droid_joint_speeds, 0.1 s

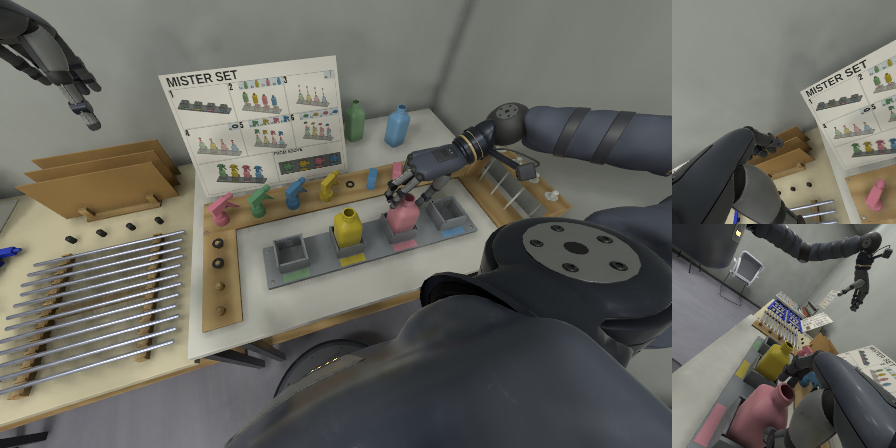R joints 68 109 -85 119 150 -58 -91, 313 -344 121, 9 33 -94, 27 90 34, 59, tips 14 11 124, 24 85 126, 6 85 125, -10 42 56, -22 42 51. L joints 101 27 -70 89 67 -97 56, 601 96 334, 0 0 -100, -100 0 0, 96, tips 15 12 123, 21 -106 124, 4 -106 125, -13 -107 122, -28 -104 102. Torso joints 628. Base. Head -31 56. Camera 110 -37 527, 48 -29 -83, -52 -85 0

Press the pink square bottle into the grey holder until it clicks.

[-0.10, -0.12, 0.44, -0.22, -0.34, 0.19, 0.82, 0.09, -0.002, -0.074, 0.000, 0.000, 0.076, 0.001, 0.000, 0.083, 0.000, 0.000, -0.010, 0.010, 0.000, -0.010, 0.010, 0.00, 0.01, 0.00, 0.00, 0.00, 0.00, 0.00, 0.00, 0.000, 0.000, 0.000, 0.000, 0.000, 0.000, 0.000, 0.000, 0.000, 0.000, 0.000, 0.000, 0.000, 0.000, 0.000, 0.000, 0.000, 0.000, 0.00, 0.00, 0.00]
